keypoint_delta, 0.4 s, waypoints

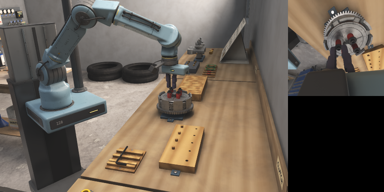R 89 346 1038, 0 100 1, 80 0 -60, 14. Base. Camera 460, -2 35 94, 100 5 0

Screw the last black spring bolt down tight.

R499500495493501472505500525 B500500500
